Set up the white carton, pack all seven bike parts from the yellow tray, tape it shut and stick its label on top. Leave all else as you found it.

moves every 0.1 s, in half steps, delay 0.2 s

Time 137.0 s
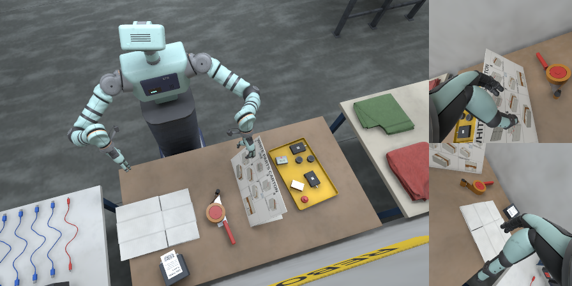C564 R384774359489598514560518422081t513490603i518589604m503590605e323773394 L525778372472596503439480576051t512493604i517429605m503429605e542770450

L456486520501536492500
L456486520501536492500
L454488521501536492500
L454488521503534492500
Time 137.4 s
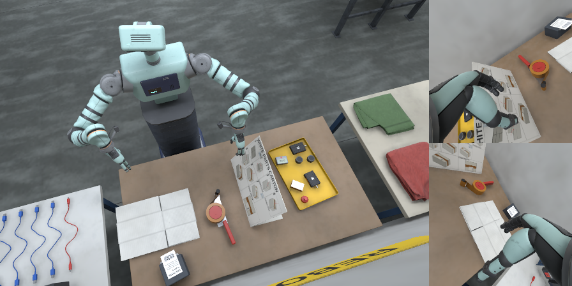C564 R384774359489598514560518422081t513490603i518589604m503590605e323773393 L516776377481598510461483590051t512493604i517429605m503429605e542770449

L456486522503534492500e492498486
L456486522501536492500
L454488521501536492500
L454488521501536492500
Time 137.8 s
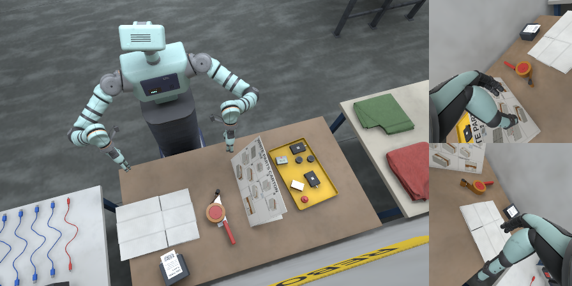C564 R384774359489598514560518422081t513490603i518589604m503590605e323773394 L506773381491598515486484598051t512493604i517429605m503429605e541769447

L456488522501536492500
L466490517502528494500
L484494509501512498500e493502491
Le495508496
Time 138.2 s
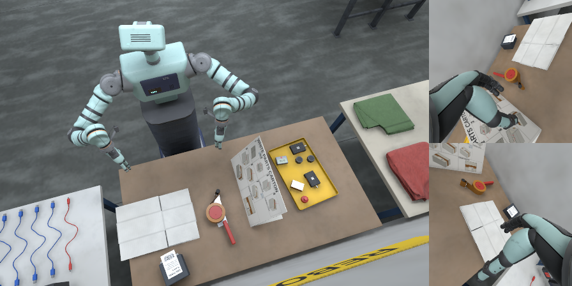C564 R384774359489598514560518422081t513490603i518589604m503590605e323773394 L497772385502598517510483598051t512493604i517429605m503429605e540767444

hold
hold
hold
B500499500
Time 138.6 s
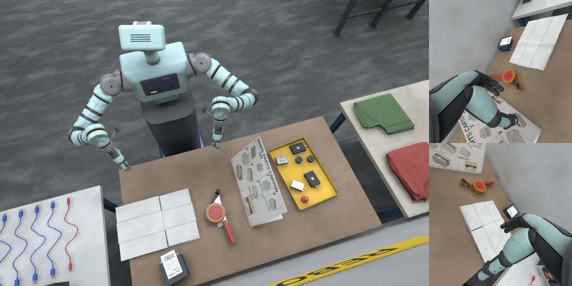C564 R384774359489598514560518422081t513490603i518589604m503590605e323773394 L496772385502599517511483598051t512493604i517429605m503429605e539767444

B497493499
B492481496
B487467494
B483456492
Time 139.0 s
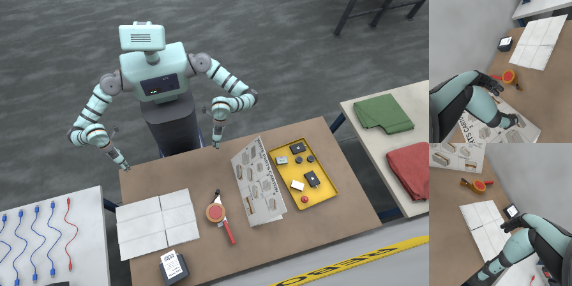C564 R382773359488598514560518422081t513490603i518589604m503590605e318773395 L494772385501599517511483598051t512493604i517429605m503429605e535767444

B481449490
B480447490
L502498501 B480448491
B481453491
